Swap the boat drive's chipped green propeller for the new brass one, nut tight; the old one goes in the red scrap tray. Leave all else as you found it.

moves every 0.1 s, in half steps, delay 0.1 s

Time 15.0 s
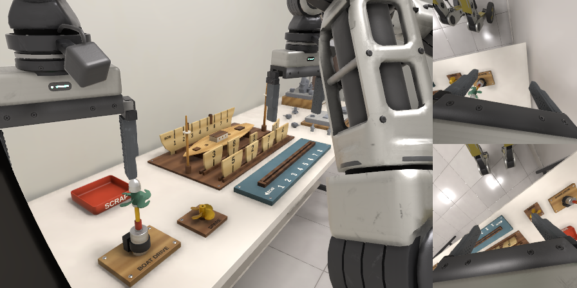C522 R541546402500600500413500451110e612504409 L461544326500600500412500452110e532484339

hold
B501500496
B503500486
B506500473
L502500504 B510500460
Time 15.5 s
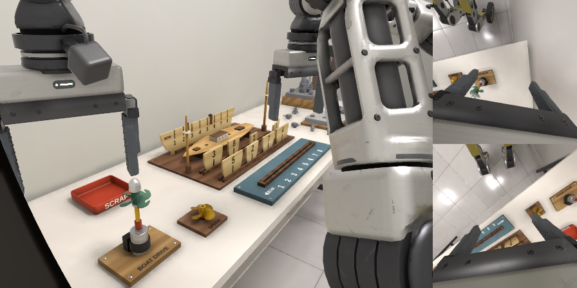C522 R543546404500600500411500454110e613504409 L461544330500600500411500454110e532484341

R501500502 B513499449
B515499439
R504500503 L501500502 B516499432
R503500501 B517499428
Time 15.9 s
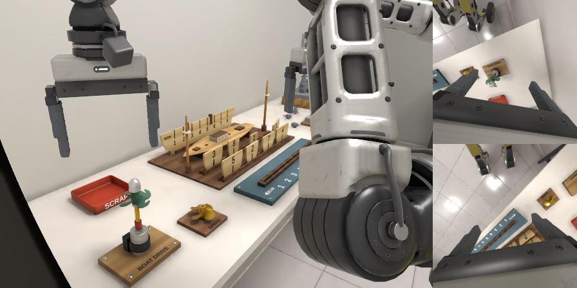C522 R556546417500600500405500469110e625504410 L463544357500600500405500469110e535485355

B517499426
B517499427
B516499431
B515499437
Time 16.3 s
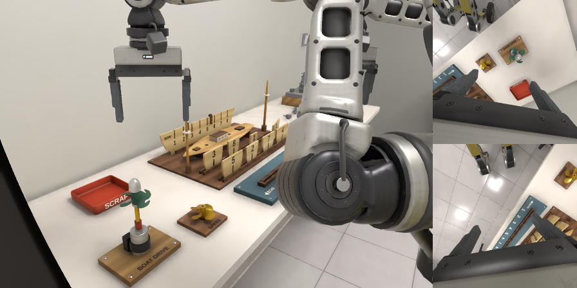C522 R577546430500600500400500491110e642504408 L473544392500600500400500491110e542485374

B513499445
B510499455
R498500499 B507500468
B504500481
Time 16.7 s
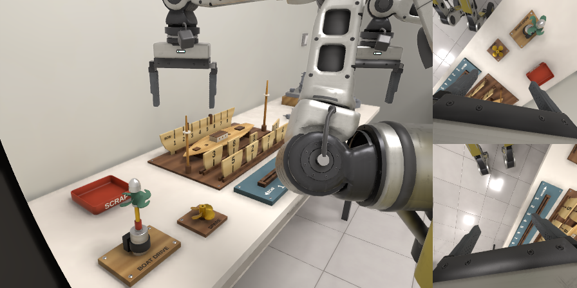C522 R593546436500600500400500507110e655504404 L484544415500600500400500507110e550485387

L497500498
R497500501
hold
hold
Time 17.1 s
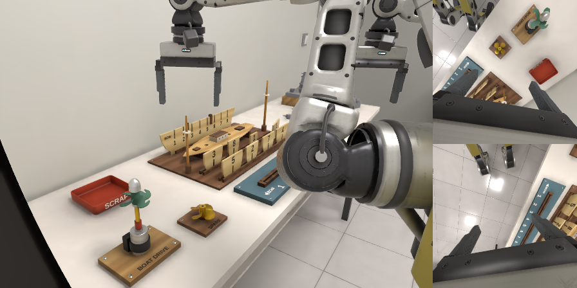C522 R595546436500600500400500509110e657504402 L486544418500600500400500509110e552485389

L500500500
hold
hold
L498502496500514500500
L494504491500532500494
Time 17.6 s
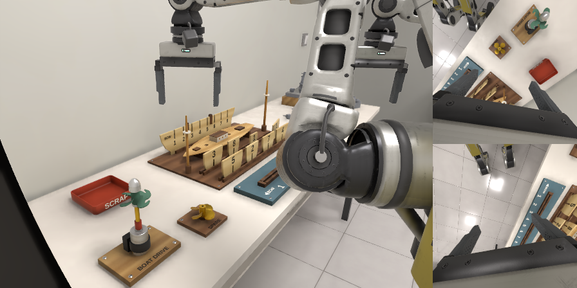C522 R595546436500600500400500509110e657504402 L486544418500600500401500511110e552484389

L489508483500558500500e495496497
L485512476500582500488e494498498
L483514472500594500500e483486479
L482514469500600500495e473476461
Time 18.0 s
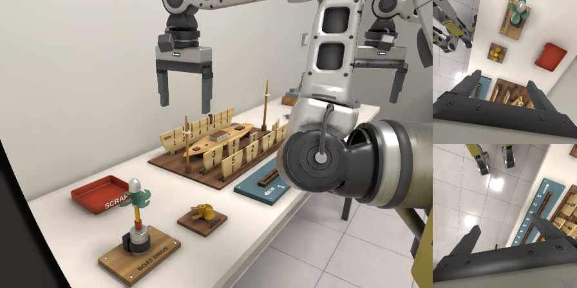C522 R595546436500600500400500509110e657504402 L483546414500600500418500557098e551483388

L482512469500602500500e481486478
L482514469500602500495e491496499
L481514471499602502500e492500504
L481514471500602500495e493502507
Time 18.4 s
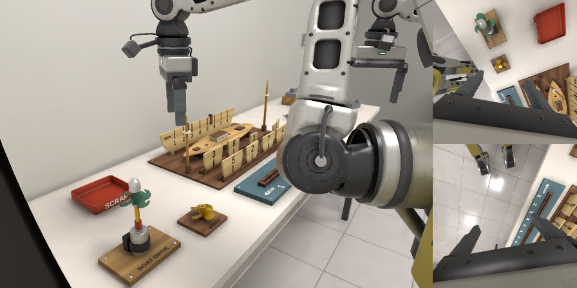C522 R595546436500600500400500509110e657504402 L479549407500600500480500598088e546480384

L482514469500604500500e492504509
L482514469500604500494e492504512
L481514471500602500500e489504509
L481514471500602500495e486502507
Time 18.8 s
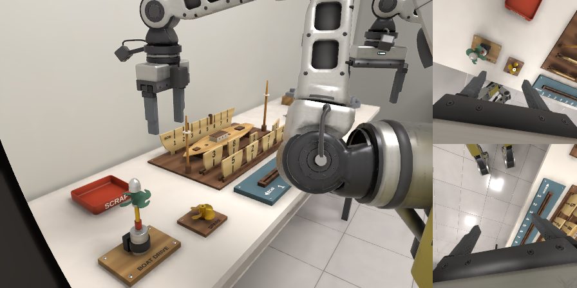C522 R595546436500600500400500509110e657504402 L475552400500600500555500584077e544481385

L482514469500604500500e486502507
L482514469502604501495e486500507
L482514469500602500500e483498501
L482514469499602502495e481500500
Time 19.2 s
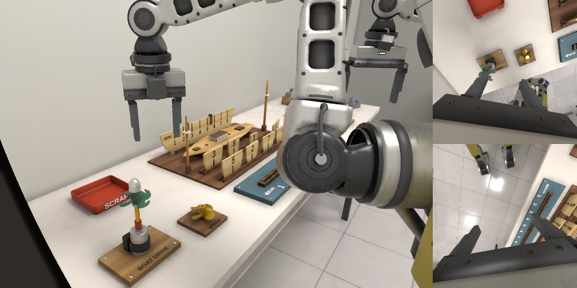C522 R595546436500600500400500509110e657504402 L471555393500600500598499522067e541481387

L481514471500602500500e481502504
L481514471500604500494e479502506
L481514471500604500500e477496495
L482514469500602500496e473484465
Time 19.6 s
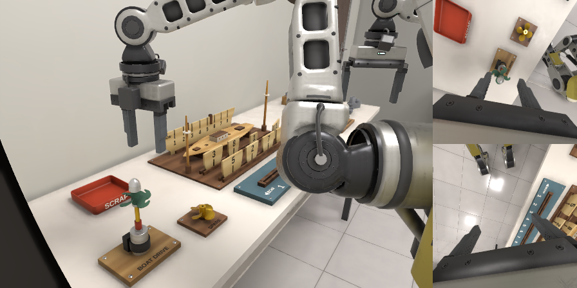C522 R595546436500600500400500509110e657504402 L467559387500600500585500447056e536481387

L482512469500598500500
L484512473500590500500
L489510481500568500500
L493506488500544500500
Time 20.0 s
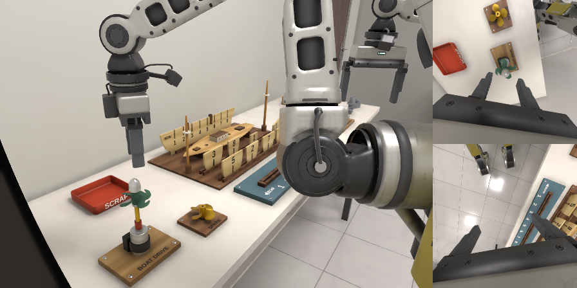C522 R595546436500600500400500509110e657504402 L463561380501600500531500405052e529477376

L496502495499520502500
L498500499499506502497
L500500500500500500497
hold
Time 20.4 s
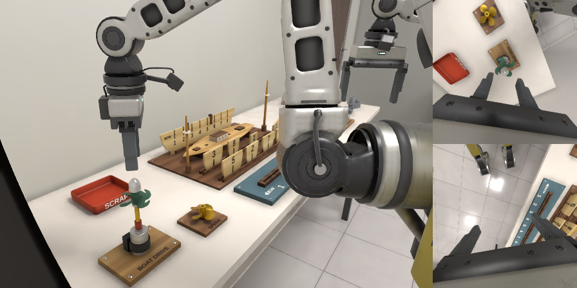C522 R595546436500600500400500509110e657504402 L463562379500600500517500401049e527476372

hold
hold
L500506500
L500514500500502500500
L498526499
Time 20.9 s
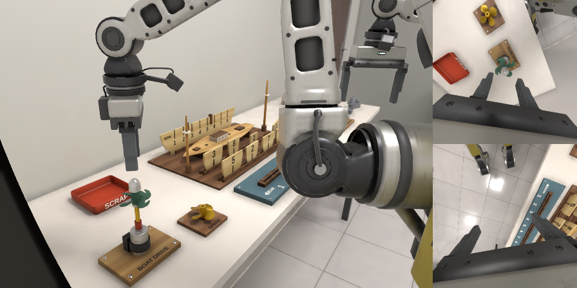C522 R595546436500600500400500509110e657504402 L463562379500600500517500402049e527476372

L498536499500502500497
L497540501
L497538501500502500494
L500534500
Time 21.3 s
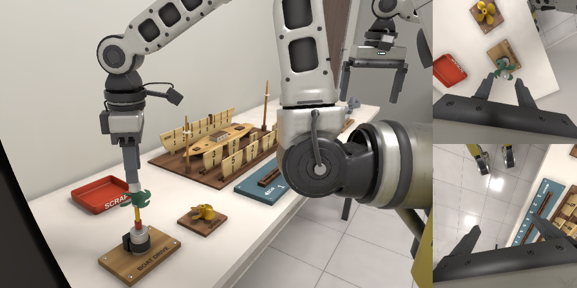C522 R595546436500600500400500509110e657504402 L462569379500600500516500401046e523477373

L500528500
L500520500
L500512500
L502506501
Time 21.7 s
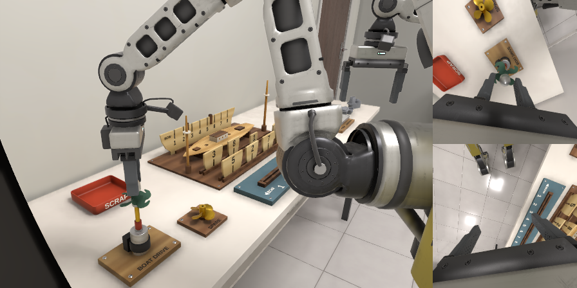C522 R595546436500600500400500509110e657504402 L462576379500600500515500401040e519478373

L500502500500500500497
L500500500500500500497
L500500500500500500471
hold
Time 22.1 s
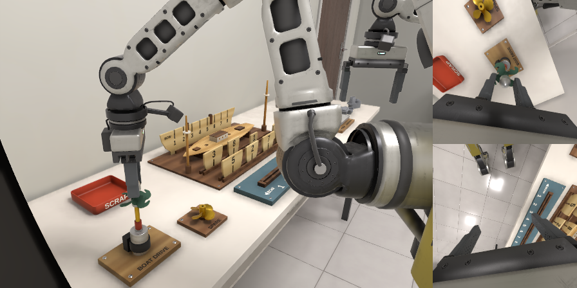C522 R595546436500600500400500509110e657504402 L462576379500600500515500401037e519478374

hold
hold
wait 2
L500500500500462500500
L500500500500422500500
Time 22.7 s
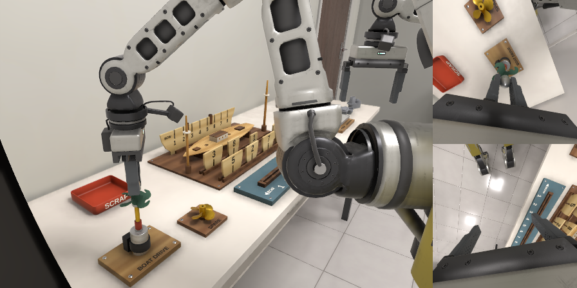C522 R595546436500600500400500509110e657504402 L462576379500600500518500402021e519478373

L500500500500398500500
L500500500500388500500
L500500500500384500500
L500500500500384500500
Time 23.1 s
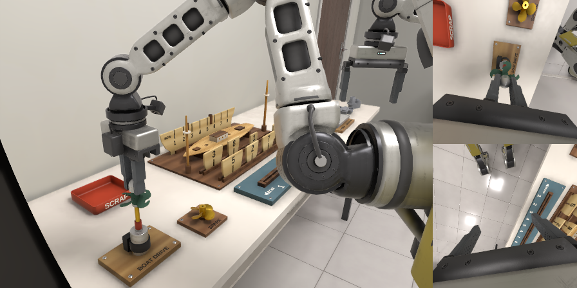C522 R595546436500600500400500509110e657504402 L462576379500600500582500443021e522482385

L500500500500384500500
L500500500498384499500
L500500500498384499500
L500500500500384500500
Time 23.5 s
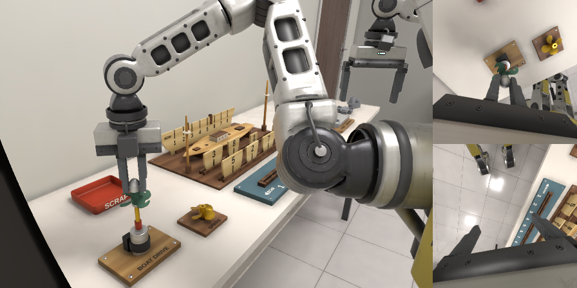C522 R595546436500600500400500509110e657504402 L462576379500600500596500528021e524490399

L500500500500382500500
L500500500498382499500
L500500500500384500500
L500500500500384500500
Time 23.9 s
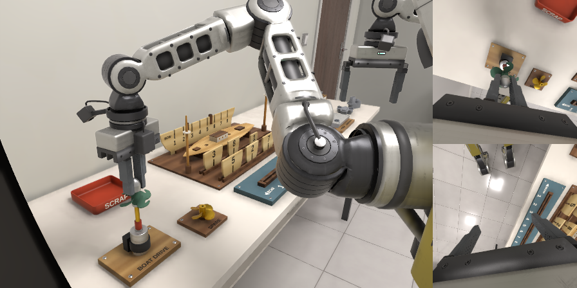C522 R595546436500600500400500509110e657504402 L462576379500600500539500592021e524501410

L500500500500384500500
L500500500500382500500
L500500500501382498500
L500500500501384498500
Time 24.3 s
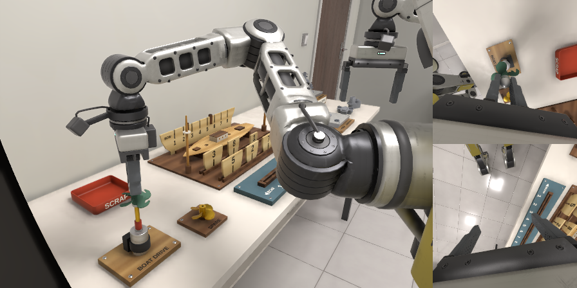C522 R595546436500600500400500509110e657504402 L462576379500600500453500588021e523511417

L500500500500384500500
L500500500500382500500
L500500500501382498500e489534512
L500500500500384500500
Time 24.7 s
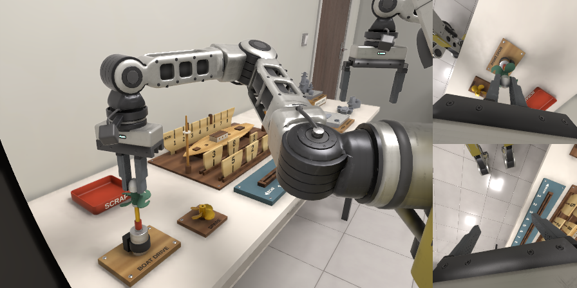C522 R595546436500600500400500509110e657504402 L462576379500600500402500520021e521521421

L500500500500394500500
L500500500502412501500
L500500500502448501500
L500500500500482500500
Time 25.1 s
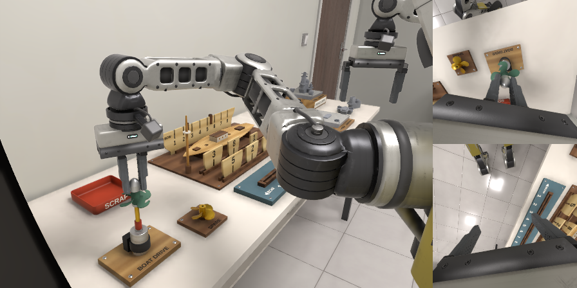C522 R595546436500600500400500509110e657504402 L462576379500600500413500451021e519529423

hold
hold
L500500500500500500514
hold
hold
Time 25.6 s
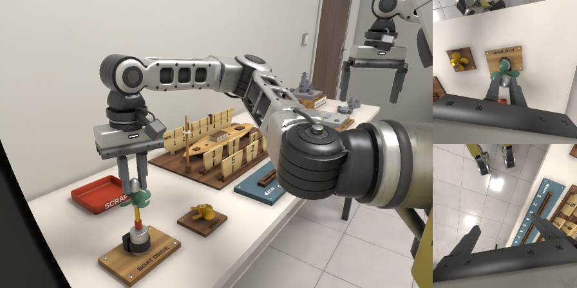C522 R595546436500600500400500509110e657504402 L462576379500600500415500448032e519529423

hold
L500500500502506501500
L500500500500532500500
L500500500500564500500
